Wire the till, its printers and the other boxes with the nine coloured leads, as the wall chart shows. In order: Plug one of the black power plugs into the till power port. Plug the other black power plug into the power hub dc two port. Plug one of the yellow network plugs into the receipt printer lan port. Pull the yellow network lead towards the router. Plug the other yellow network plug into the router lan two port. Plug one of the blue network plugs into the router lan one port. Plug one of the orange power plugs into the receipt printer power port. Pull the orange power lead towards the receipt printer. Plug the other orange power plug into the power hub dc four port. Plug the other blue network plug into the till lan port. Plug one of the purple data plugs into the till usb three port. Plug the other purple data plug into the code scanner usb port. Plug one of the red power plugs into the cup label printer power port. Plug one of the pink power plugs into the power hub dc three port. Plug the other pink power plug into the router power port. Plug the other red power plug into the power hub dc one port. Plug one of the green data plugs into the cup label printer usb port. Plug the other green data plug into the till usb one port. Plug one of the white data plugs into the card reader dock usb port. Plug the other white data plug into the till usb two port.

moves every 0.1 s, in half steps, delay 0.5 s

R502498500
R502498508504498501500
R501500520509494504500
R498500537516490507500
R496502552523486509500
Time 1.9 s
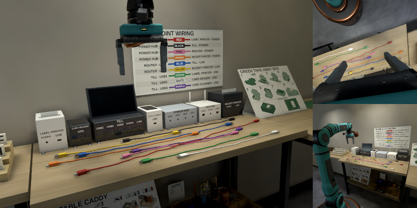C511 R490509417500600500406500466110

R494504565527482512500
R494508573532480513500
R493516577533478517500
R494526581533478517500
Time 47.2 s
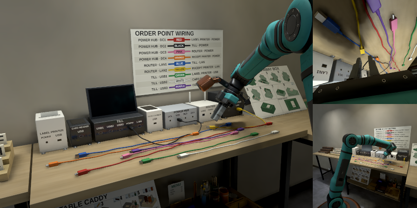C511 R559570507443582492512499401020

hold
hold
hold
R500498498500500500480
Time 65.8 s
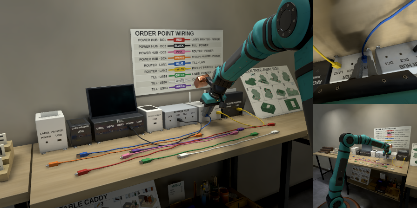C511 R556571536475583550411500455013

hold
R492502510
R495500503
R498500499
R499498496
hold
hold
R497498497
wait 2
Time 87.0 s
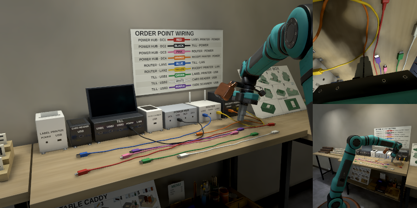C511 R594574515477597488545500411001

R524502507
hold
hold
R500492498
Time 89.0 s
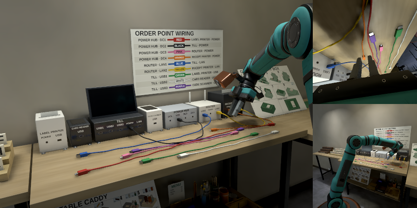C511 R578566506449583478541500409018

hold
hold
hold
R491510506500508500500
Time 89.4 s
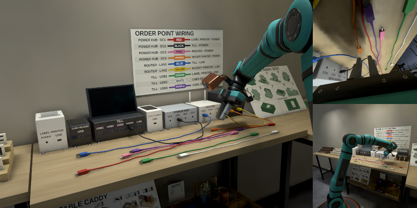C511 R564567499448582477540500408018

R485522514500518500500
R482536519500522500500
R485544516500520500500
R490544509
R495544503
R496534501
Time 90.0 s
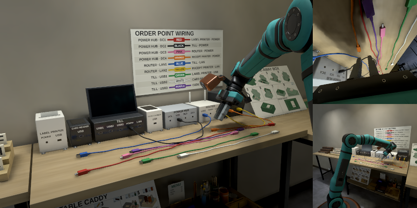C511 R562567499448582477540500408018

R498526499
R500514498
hold
hold
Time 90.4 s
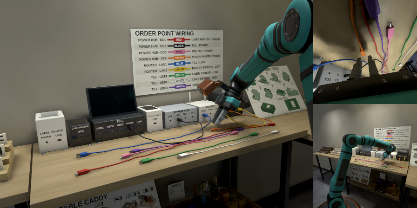C511 R560574502445582483530500405018

R500498498500502500481
hold
hold
hold
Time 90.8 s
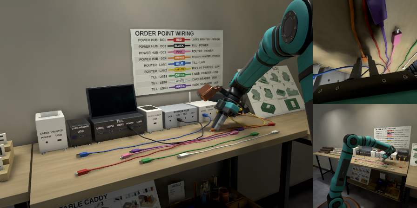C511 R559579502445582483529500404018

hold
hold
R496480499500502500500
R495460503500508500500
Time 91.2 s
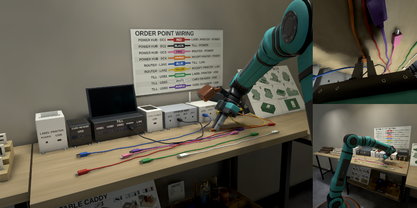C511 R560579502445582483528500404011

R488436509502518500500
R484422512502528500500
R479426515502538500500
R479436517500544500500
R483458514500548502500
R487476513500548502500
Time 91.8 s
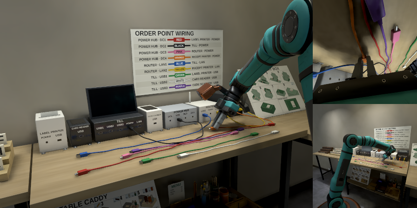C511 R559576502445582485526499404011

R488486509502548501500
R490492509502548500500
R490494509502550500500
R492494508502550500500
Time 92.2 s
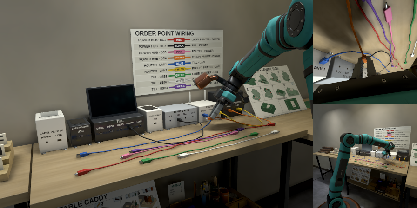C511 R556566505443582496507499400011

R492496508502550500500
R492494508502548500500
R490496509500548500500
R490496509500548500500
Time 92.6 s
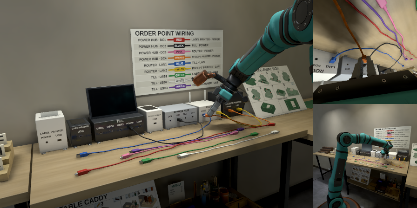C511 R554563507444582511480500402011

R492496508500548500500
R492494508502548500500
R488500511502548500500
R485506516502548500500
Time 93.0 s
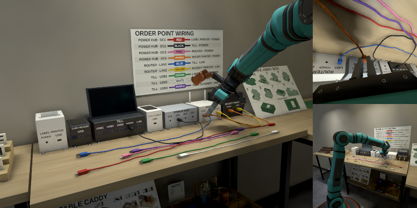C511 R553563509449582526455500411011

R480520529501548498500
R476534538500546498500
R472538546500540500500
R473532543502530500500
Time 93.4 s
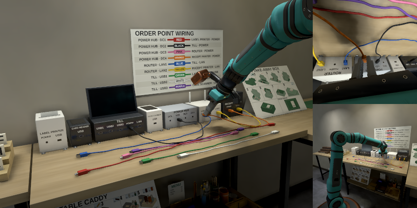C511 R552563510457582538433499426011

R479520534502518500500
R485510524502510500500
hold
hold
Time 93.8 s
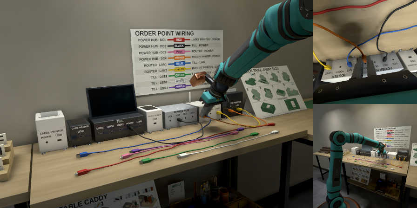C511 R549567515469582548416500445011

hold
hold
R494496510
R490496521
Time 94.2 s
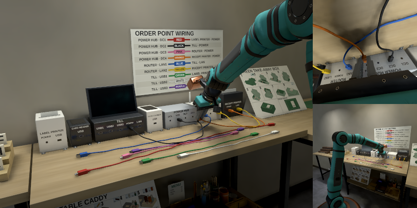C511 R545571521474582551411500455011

R486498530
R484498530
R484498528
R486498528
R487500524
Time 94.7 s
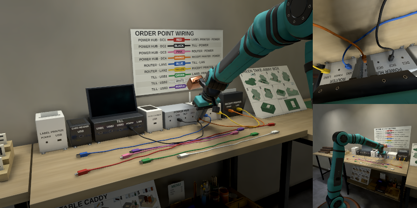C511 R545571522474582551411500455011

R488500521
R490502517
R493502512502500501500
hold
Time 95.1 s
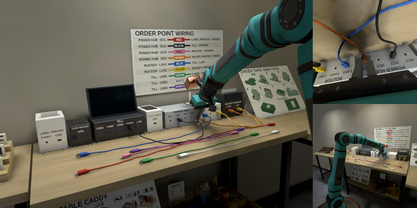C511 R543571527475582551411500455011

hold
hold
R493502512
R491502514
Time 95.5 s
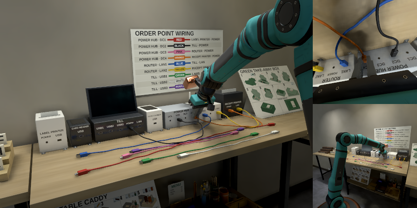C511 R542571529475583551410500455011

hold
hold
R494500510
R497500503
R498498500
R499498496
R499496496
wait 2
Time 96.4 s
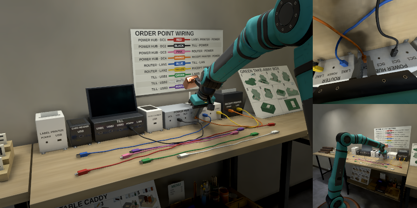C511 R542571529475583550411500455011

R499496496500500500517
hold
hold
hold
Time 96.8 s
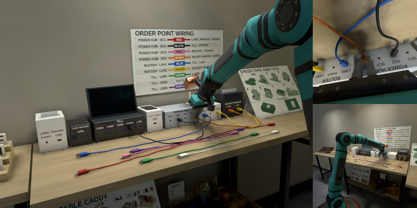C511 R542571529474582551411500455011

R499494496
R503482485500496500500
R503466469500492500492
R496450446500482500500
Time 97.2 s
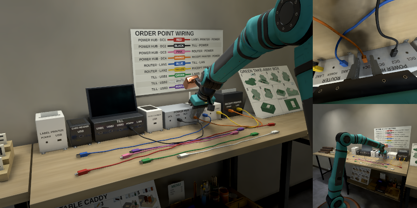C511 R542571528474582551411500455028

R481444426500474500500
R456452418500466500500
R433466413500460500500
R407480417500458500500
R391490418500458500500
